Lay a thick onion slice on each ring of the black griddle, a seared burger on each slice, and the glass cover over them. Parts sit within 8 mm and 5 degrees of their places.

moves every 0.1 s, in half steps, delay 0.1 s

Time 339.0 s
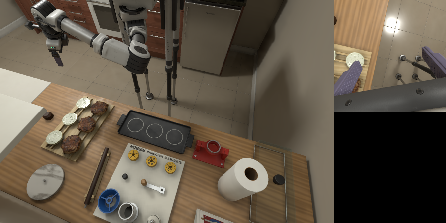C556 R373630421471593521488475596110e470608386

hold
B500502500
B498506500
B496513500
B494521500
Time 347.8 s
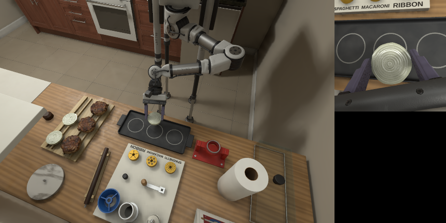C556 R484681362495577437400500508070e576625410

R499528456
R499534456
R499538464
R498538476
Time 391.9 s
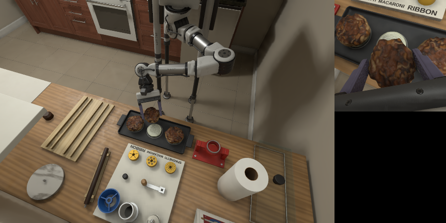C556 R482679364516575436403501476079e561621399

R509510463
R514520447
R514528445
R512534453
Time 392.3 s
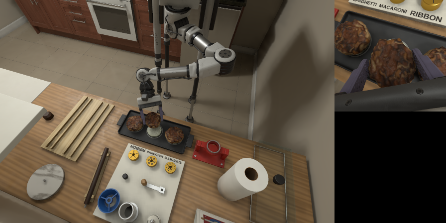C556 R484682356516576437403501476079e562621400

R508538467
R505534484
R502524494500500500521
R500512498
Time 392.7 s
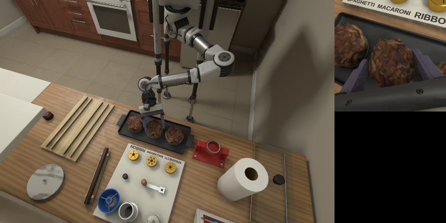C556 R485689350516576437403501476079e563625400

hold
hold
hold
hold
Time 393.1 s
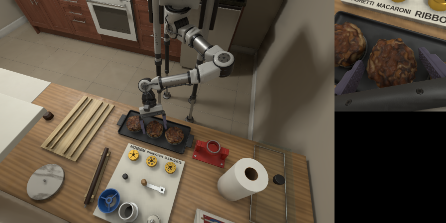C556 R485690350516576437403501476100e563626400

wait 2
R504474500e506480502
R510448495
R531426486
R556426474500500500472
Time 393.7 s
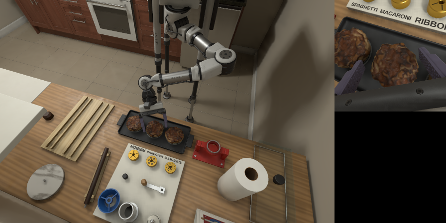C556 R487683350516576437403501476100e564622400

R578432466500498500500
R592444465498496500500
R600458474498496500500
R607466486498496500500e564474573
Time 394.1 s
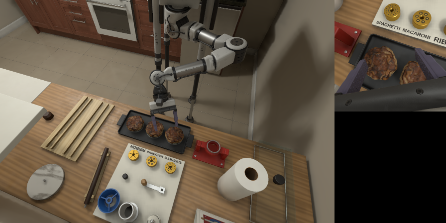C556 R503671343517575436403501475080e575615409

R610474501498496498500
R611480513498496498500
R610488524498496500500
R610490528498494500500
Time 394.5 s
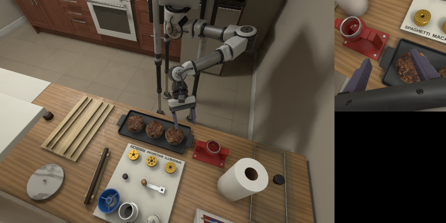C556 R525666344519574436404501472072e588611426

R611494530498494498500
R610494528498496498500e540492603
R612494515498496500500e531494596
R612494501498496500500e522496583
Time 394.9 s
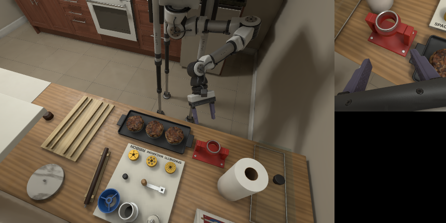C556 R547664350522573435405501469072e598610446

R607494478498494500500
R601494458
R591494435498496498500
R582496421498496498500
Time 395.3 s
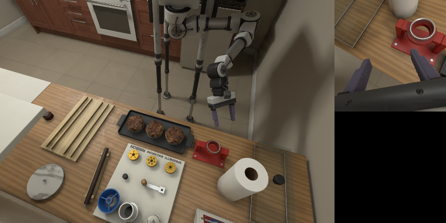C556 R568663345523573436406500466072e602610458

R571496412498494498500e490504455
R567494409496494500500e486504445
R565494407
R565496407498496500500
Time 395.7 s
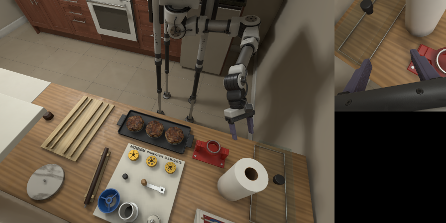C556 R583662327526571435407500463072e600612450

R565496405498496498500
R563496405496494498500
R563496407
R561494411
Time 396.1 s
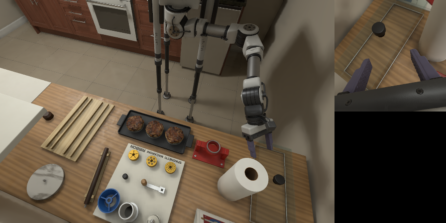C556 R597661308528571435408500460072e595615437

R552496422498498500500
R539498437
R521498462
hold
